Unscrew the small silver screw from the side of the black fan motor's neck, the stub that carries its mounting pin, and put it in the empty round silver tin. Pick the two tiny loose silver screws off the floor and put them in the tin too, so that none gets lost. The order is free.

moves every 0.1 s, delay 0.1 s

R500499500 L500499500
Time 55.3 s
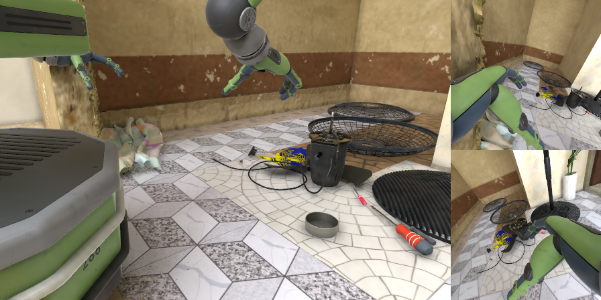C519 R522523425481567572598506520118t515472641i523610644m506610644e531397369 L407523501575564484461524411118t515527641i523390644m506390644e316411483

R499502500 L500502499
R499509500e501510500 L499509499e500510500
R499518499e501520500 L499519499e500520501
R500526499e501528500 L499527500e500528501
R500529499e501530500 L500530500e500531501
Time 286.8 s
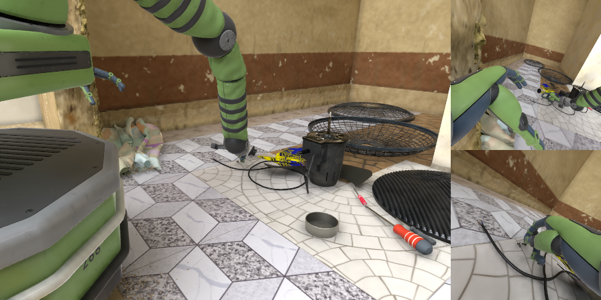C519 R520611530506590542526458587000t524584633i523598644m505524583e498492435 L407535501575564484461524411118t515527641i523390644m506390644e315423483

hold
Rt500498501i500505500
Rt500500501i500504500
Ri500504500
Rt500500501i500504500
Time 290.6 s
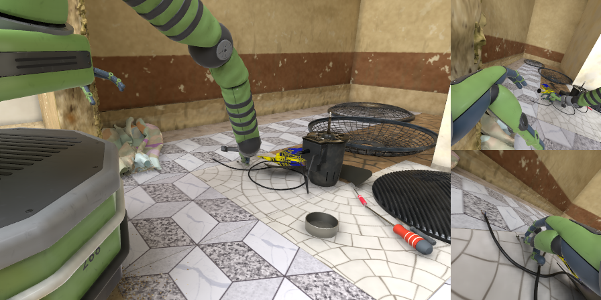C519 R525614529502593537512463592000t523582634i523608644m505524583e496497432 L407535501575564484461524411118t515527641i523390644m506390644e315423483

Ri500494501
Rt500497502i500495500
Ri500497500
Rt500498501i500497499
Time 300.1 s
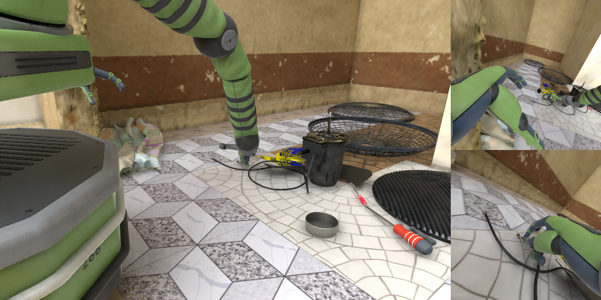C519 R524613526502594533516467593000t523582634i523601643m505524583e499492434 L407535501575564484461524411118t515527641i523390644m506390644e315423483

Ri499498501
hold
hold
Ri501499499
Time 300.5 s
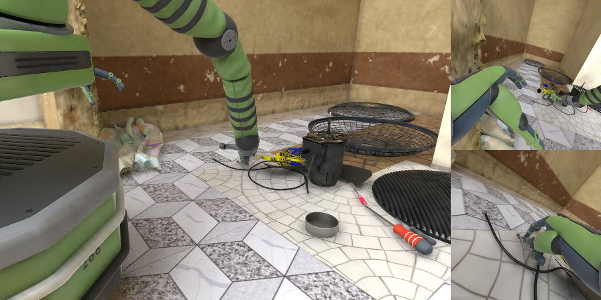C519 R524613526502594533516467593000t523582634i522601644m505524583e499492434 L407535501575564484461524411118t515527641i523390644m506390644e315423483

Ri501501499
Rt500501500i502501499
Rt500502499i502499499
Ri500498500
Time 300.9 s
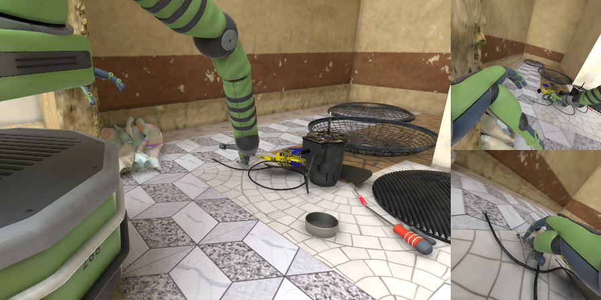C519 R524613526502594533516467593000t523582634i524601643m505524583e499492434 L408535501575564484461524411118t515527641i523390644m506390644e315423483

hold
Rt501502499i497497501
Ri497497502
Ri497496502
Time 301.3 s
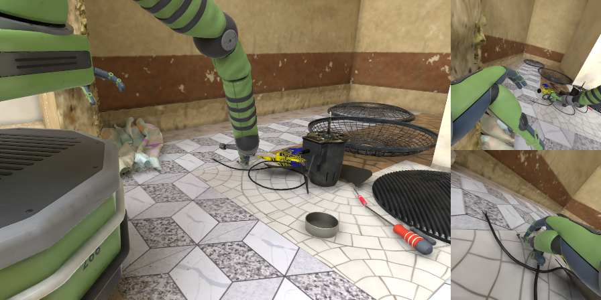C519 R524613526502594533516467593000t523584633i524600643m505524583e499492434 L408535501575564484461524411118t515527641i523390644m506390644e315423483

Rt500499501
Rt499496502i500497500
Rt499493504i502499499
Rt498492504i505502498
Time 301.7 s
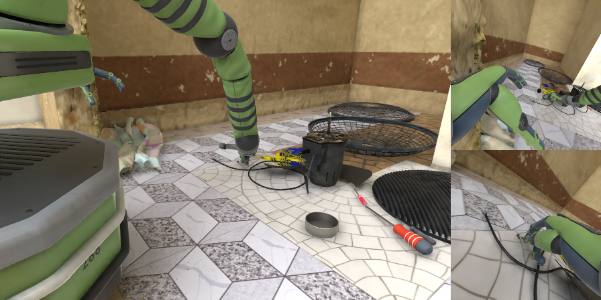C519 R524613526502594533516467593000t524584633i521599645m505524583e499492434 L407535501575564484461524411118t515527641i523390644m506390644e315423483

Rt498495503i505503498
Rt499499501i504503498
Rt499503499i499501500
Rt500504498i497499501
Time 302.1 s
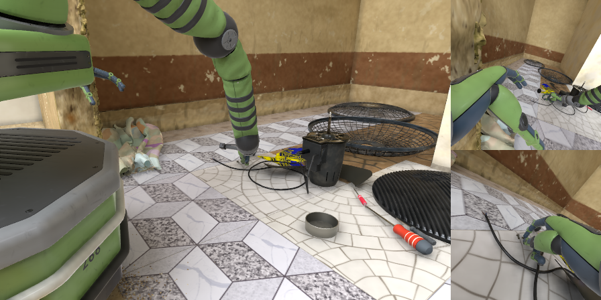C519 R524613526502594534516467593000t523580635i526601643m505524583e499492434 L407535501575564484461524411118t515527641i523390644m506390644e315423483

Rt501505497
Rt501502499i498498501
Rt501498501i498496501
R500497500t501496502i498495501
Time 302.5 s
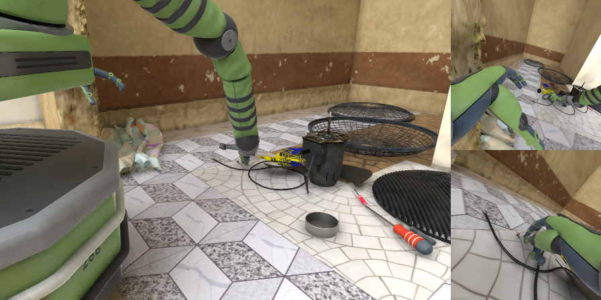C519 R524613526502594533516467593000t523584633i524601644m505524583e499492434 L408535501575564484461524411118t515527641i523390644m506390644e315423483

R500496500t501494503i498494501
R500495500t500497502
R500495500t500501500i501497500
R500495500t499506497i503500499
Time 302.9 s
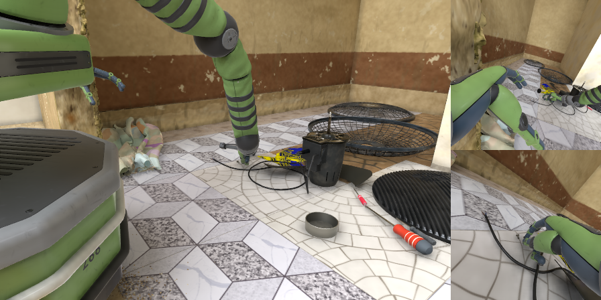C519 R524613526502594533516467593000t524579636i521597645m505524583e500491434 L407535501575564484461524411118t515527641i523390644m506390644e315423483

R500495500t499508495i504503498
Rt498505497i504505498
Rt499499501i500504500
Rt500497502i498501501
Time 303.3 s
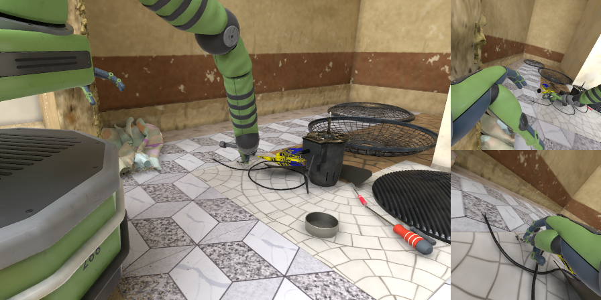C519 R524612526502594533516467593000t523586632i525599643m505524583e500490434 L408535501575564484461524411118t515527641i523390644m506390644e315423483

Rt501496502
Rt501496502
Rt500497502
R499498500501501500500t500499500
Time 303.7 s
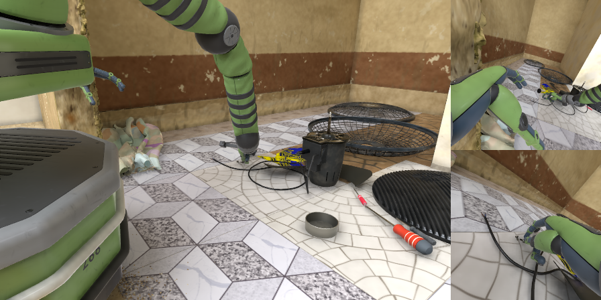C519 R524612526502594533516467593000t523582634i523600644m505524583e500490434 L408535501575564484461524411118t515527641i523390644m506390644e315423483

R499498499503502499500t500501500
R497496498506504499500
R496495497509506498500t500501499
R494494497512507498500t500501500
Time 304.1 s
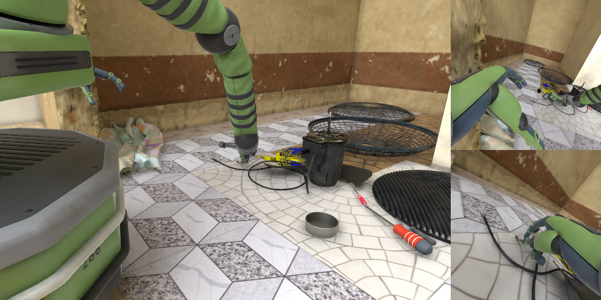C519 R524611526502594535517466592000t523581635i523600644m505524583e501490434 L408535501575564484461524411118t515527641i523390644m506390644e315423483

R494494497513508497500
R495495496512508497500
R496495497509506497500
R498496498506504498500
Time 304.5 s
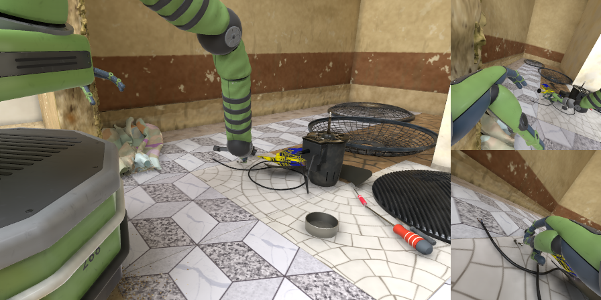C519 R522610526507589545522455586000t523581634i523600644m505524583e501490433 L408535501575564484461524411118t515527641i523390644m506390644e315423483

Rt500499500
hold
hold
Rt500501500
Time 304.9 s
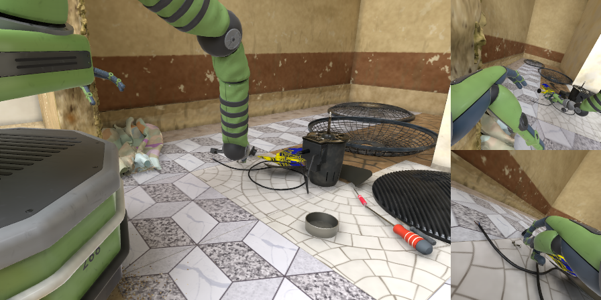C519 R522609526511586550525449582000t523581634i523600644m505524583e501491432 L408535501575564484461524411118t515527641i523390644m506390644e315423483

hold
Rt501507496i500504500m500501496
Rt502508495i499505500m501499494
Ri499505500m501499494
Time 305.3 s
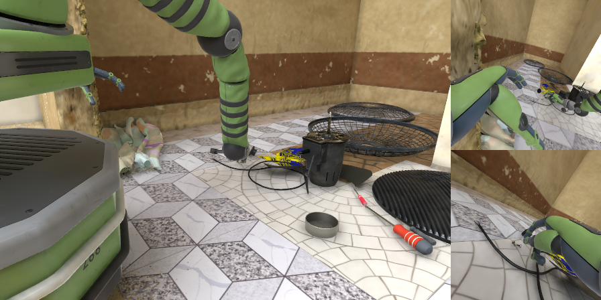C519 R522609526511586550525448582000t523583634i523601644m505524582e501491432 L408535501575564484461524411118t515527641i523390644m506390644e315423483

Rt501504498i500504500m501500494
Ri500504500
Rm500501497
Rt499498501i500502500m500502497
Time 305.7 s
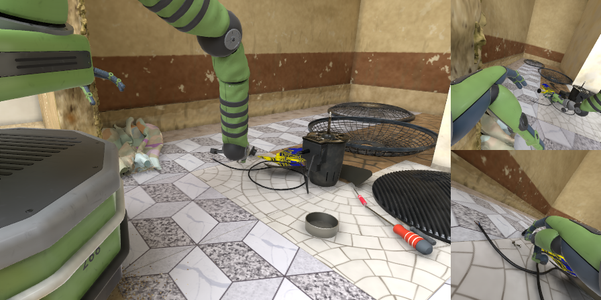C519 R522609526511586550525449582000t525589630i523607644m506524574e501491432 L408535501575564484461524411118t515527641i523390644m506390644e315423483

Rt500501500
Rm500502498
Rm500502498
Rm500502498
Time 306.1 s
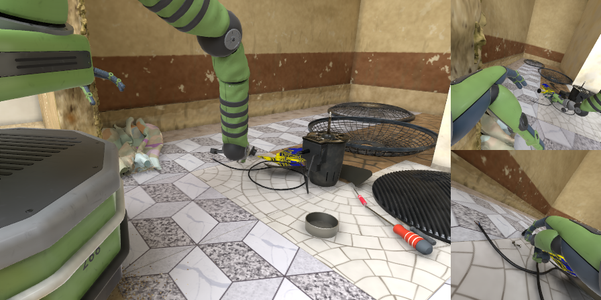C519 R522609526511586550525449582000t525590629i523609644m506526571e501491432 L408535501575564484461524411118t515527641i523390644m506390644e315423483

Rt500499500m500502498
Rm500502498
Rt500500501
Rt500501500m500501499
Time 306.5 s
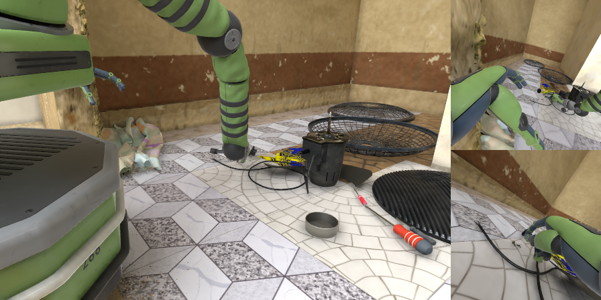C519 R522609526511586550525449582000t525590628i523609644m506529569e501491432 L408535501575564484461524411118t515527641i523390644m506390644e315423483

Rt500500501i501505499
Rt500499501
Rt499497502
hold
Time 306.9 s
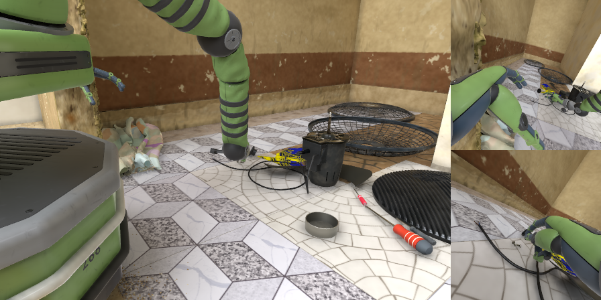C519 R522609526511586550525449582000t525590629i524613643m506530568e501491432 L408535501575564484461524411118t515527641i523390644m506390644e315423483

hold
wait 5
R500502499t500501499
R500505499
R500510499
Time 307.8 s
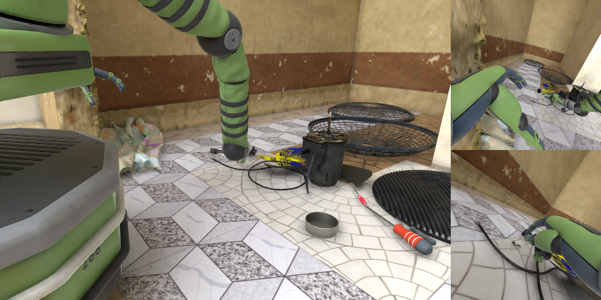C519 R522609526511586550525448582000t524588630i524614643m506530568e501491432 L407535501575564484461524411118t515527641i523390644m506390644e315423483

R500513499t501501499
R500514499
R501513499
R500510500t500501500
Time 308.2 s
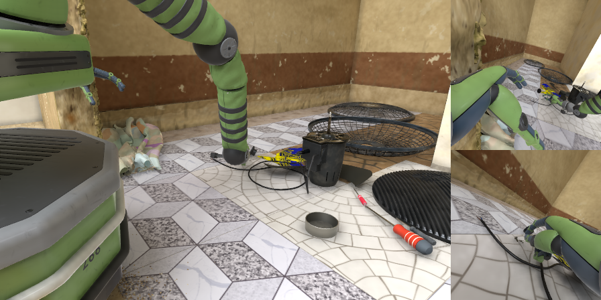C519 R522613525511586550525449582000t525589629i524614643m506530568e499496431 L407535501575564484461524411118t515527641i523390644m506390644e315423483

R500506500
R499504501
R500503501t500499501
R500503501
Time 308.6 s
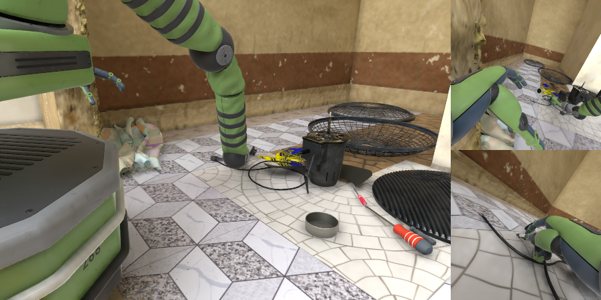C519 R522616525511586550525449582000t525590629i524614643m506530568e497500430 L407535501575564484461524411118t515527641i523390644m506390644e315423483

R500502501t499497502
Rt499497502
R500500500t500499501
hold
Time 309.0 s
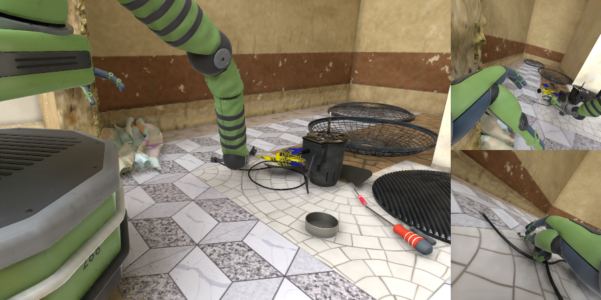C519 R522617526511586550525449582000t524587631i524614643m506530568e496501430 L407535501575564484461524411118t515527641i523390644m506390644e315423483

Rt500498501
Rt499496502
Rt499499501
Rt500504497
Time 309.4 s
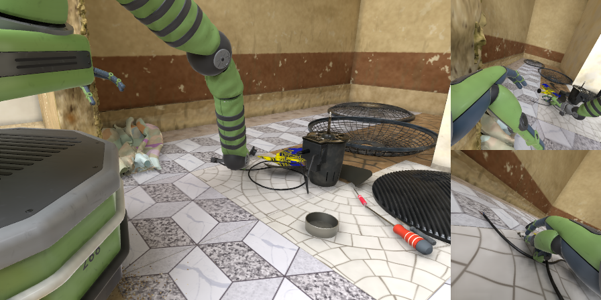C519 R522617525511586550525448582000t524586631i524614643m506530568e496502430 L407535501575564484461524411118t515527641i523390644m506390644e315423483

Rt501508495
Rt501504497
hold
Rt500496503
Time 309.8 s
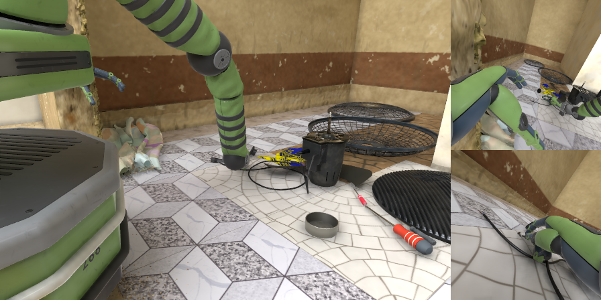C519 R522617525511586550525449582000t525592628i524614643m506530568e496502430 L408535501575564484461524411118t515527641i523390644m506390644e315423483

Rt500498501
Rt500499501
Rt500499501
Rt499500500
Rt499498501
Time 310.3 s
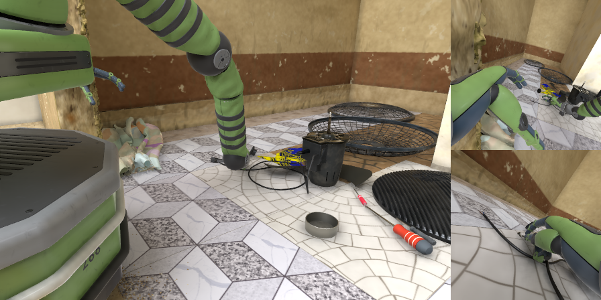C519 R522617525511586550525449582000t525589630i524614643m506530568e496502430 L407535501575564484461524411118t515527641i523390644m506390644e315423483

Rt499497502
Rt500499500
Rt501501499
hold
R500498500t501502499
R500496500
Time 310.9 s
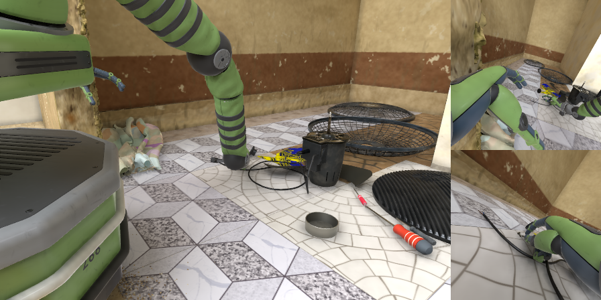C519 R522617525511586550525449582000t525589630i524614643m506530568e496502430 L407535501575564484461524411118t515527641i523390644m506390644e315423483

R500493501t500501500
R500488501498500500500t499499501
R501484503495501501500
R502481506491501502500
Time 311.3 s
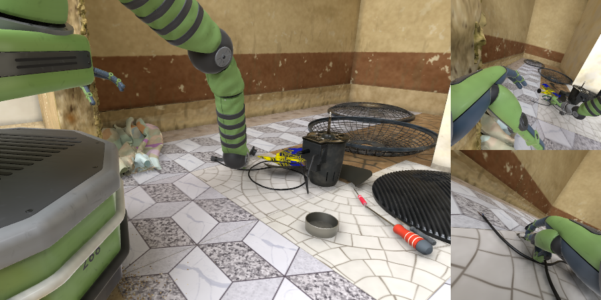C519 R522616526511586550525448582000t525590629i524614643m506530568e497500430 L408535501575564484461524411118t515527641i523390644m506390644e315423483

R503479510486502504500t500498501
R503479513482502505500
R503479515479502505500t501500500
R503480516477502505500t500502499
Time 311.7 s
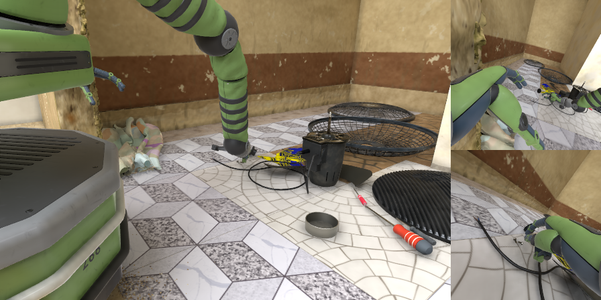C519 R523610528509591540528460587000t524588631i524614643m506530568e500489435 L408535501575564484461524411118t515527641i523390644m506390644e315423483

R503480516477502505500t500502499
R503480516478503505500t500501500
R502482514480503505500t500498501
R501485512484502504500t500497502
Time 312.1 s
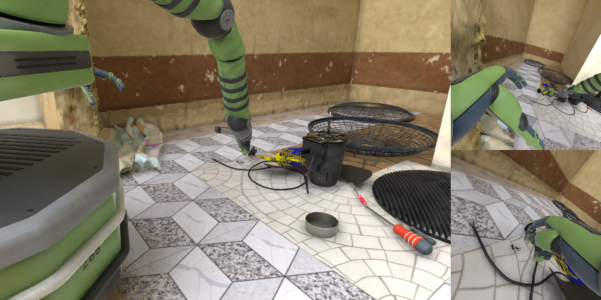C519 R524605531504598517532483593000t525589630i524614643m506530568e497480442 L408535501575564484461524411118t515527641i523390644m506390644e315423483

R501489508489501503500t500498501
Rt500501499
Rt500502499
Rt500502499
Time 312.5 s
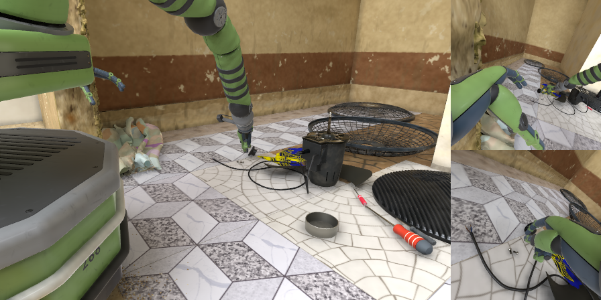C519 R524602533501600503534497594000t525587631i524614643m506530568e493479445 L408535501575564484461524411118t515527641i523390644m506390644e315423483

hold
Rt500499501
hold
Rt502492505i500493502m499500504
Rt501488507i502493502
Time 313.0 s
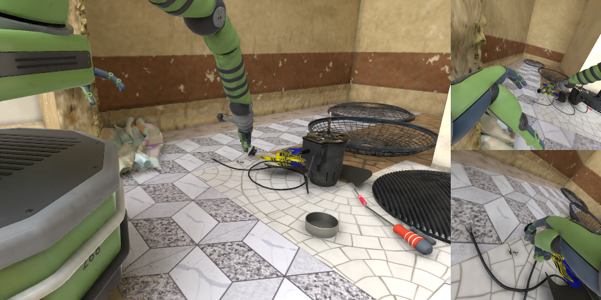C519 R524602533500600502534498594000t525588631i524614643m506530568e492479445 L407535501575564484461524411118t515527641i523390644m506390644e315423483

Rt501488507i503493502
Rt502488506i503493502m499500504
Rt502488505i501493501
Rt502487505i500493501m500500504
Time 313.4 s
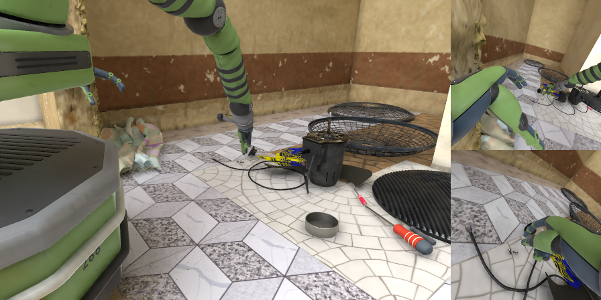C519 R524602533500600502534498594000t526574638i527605645m505530572e492479445 L407535501575564484461524411118t515527641i523390644m506390644e315423483

Rt502487505i499493501m500500504
Rt502497502i499493501m500500504
Rt502501500i499493501m500500504
Rt501499500i499493500m500501504
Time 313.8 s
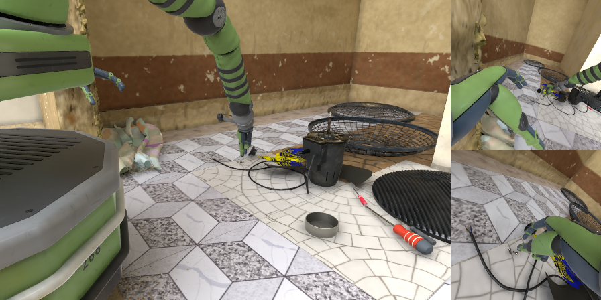C519 R524602533500600502534498594000t529560644i526596647m504529577e492479445 L407535501575564484461524411118t515527641i523390644m506390644e315423483

Rt500496501i499493500m500501504
Rt500498501i499493500m500501504
Rt500501500i499493500m500501504
Rt500501500i499493500m500501504
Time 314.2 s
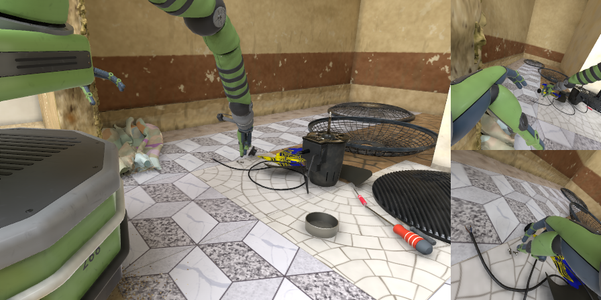C519 R524602533500600502534498594000t530559644i525587647m504530582e492479445 L407535501575564484461524411118t515527641i523390644m506390644e315423483

Rt500498501i499493500m500500503
Ri498503499m500500503
Rt500499500i498503499m500501504
Ri499503499m500501504
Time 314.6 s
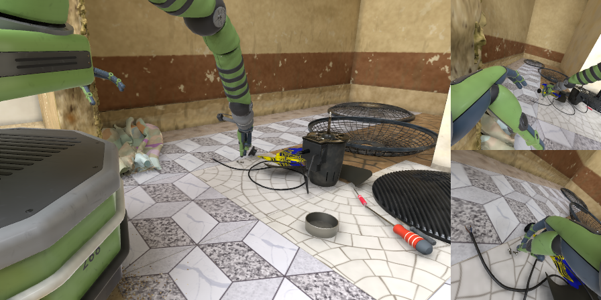C519 R524602533500600502534498594000t530559644i524580647m504531586e492479445 L407535501575564484461524411118t515527641i523390644m506390644e315423483

Rt500497501i500503499m500501504
Rt499493502m500502504
Ri500503499m500502504
Rt500499500i500503499m500502504
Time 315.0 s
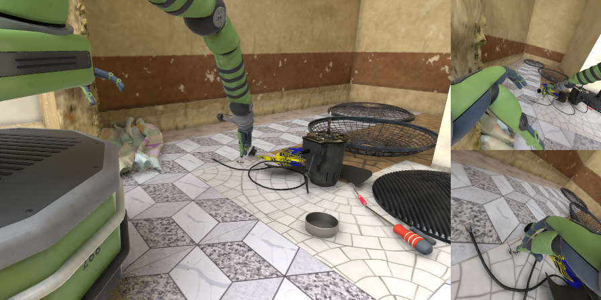C519 R524602533500600502534498594000t530557645i522585646m504532591e492479445 L407535501575564484461524411118t515527641i523390644m506390644e315423483

Rt500499500m500502504
Rt500498500i501503499m500502504
Rm500502504
Rt500497500m501502504
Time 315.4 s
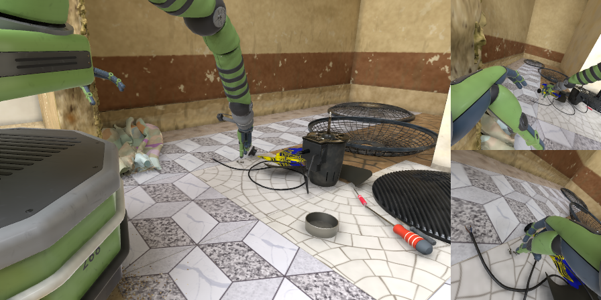C519 R524602533500600502534498594000t529552646i523589645m504535597e492479445 L407535501575564484461524411118t515527641i523390644m506390644e315423483

Rt500497500m501502504
Rt500497500m500502504
Rt500496500m500503504
Rt500496500m500503504
